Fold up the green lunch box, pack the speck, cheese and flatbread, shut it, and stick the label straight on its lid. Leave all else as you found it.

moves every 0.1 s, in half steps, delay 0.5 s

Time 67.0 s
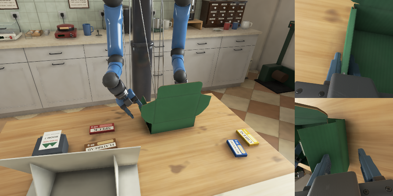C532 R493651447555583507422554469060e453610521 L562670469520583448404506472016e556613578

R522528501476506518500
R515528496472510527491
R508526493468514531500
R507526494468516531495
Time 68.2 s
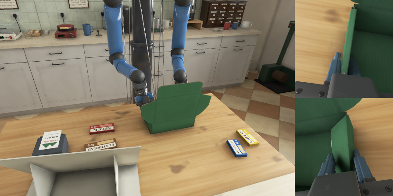C532 R507664452525584452406509466040e450613547 L562670469520583448404506472016e556613578

R490522493502498510490 L506516496
R494516495502500505490
R497514497502500505490
R499512497502500505491
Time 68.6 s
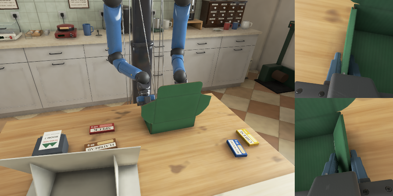C532 R505666451515581443404497471026e449613547 L562670469521583448404506471016e556613578

R499512497502500505492
R499512497502502505492
R499510497500502504493
R501510498500500504493
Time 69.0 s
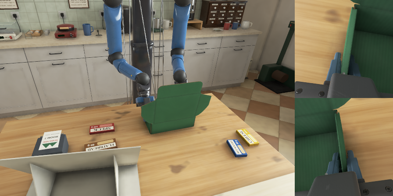C532 R503667450513581443405495470016e449613547 L562670469521583448404506471016e556613578

hold
hold
hold
R499522497502500505509
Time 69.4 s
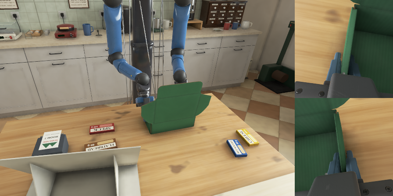C532 R503667450513581443405495470014e449613547 L562670469521583448404506471016e556613578

R496532498
R496542498
R497540497 L506516496497500497509
R497546497499502502506 L504514495
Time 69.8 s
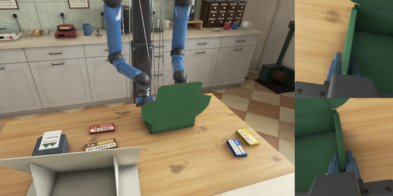C532 R503667450513581443405495470013e449613547 L562670469521583448404506471016e556613578

R497548497497500501510 L504512495
R497546497497498503506
R495546496
R495546496495500502500
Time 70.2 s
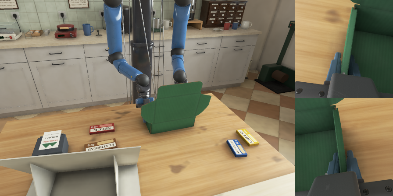C532 R503670451512582445405494471016e450613547 L562670469521583448404506471016e556612578

hold
R496542494
hold
hold
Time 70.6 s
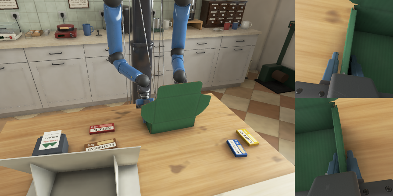C532 R503671451512583446405494470025e450613546 L562670469521582447404507471025e556612578

hold
hold
hold
R497522492
